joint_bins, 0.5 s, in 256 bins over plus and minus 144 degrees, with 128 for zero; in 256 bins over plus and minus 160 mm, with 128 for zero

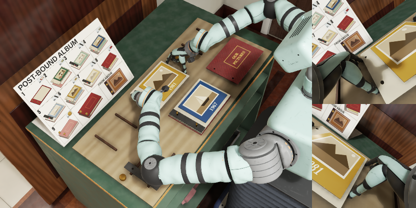R joints 78 49 -82 90 61 -54 96, 604 -107 21, 0 24 -97, 100 0 0, 57, tips 13 -8 104, 13 87 104, 6 36 62. L joints 64 47 -62 91 61 -64 86, 604 122 20, 0 -24 -97, -100 0 0, 57, tips 13 8 104, 13 -87 105, 5 -37 62. Torso joints 224. Base. Camera -5 711 1226, 38 -42 -82, -80 -60 -6

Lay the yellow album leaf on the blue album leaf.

130 129 129 129 131 126 128 180 128 128 128 128 128 128 128 128 128 130 129 129 130 130 125 129 180 129 128 128 128 128 128 128 128 128 128 128 128 128
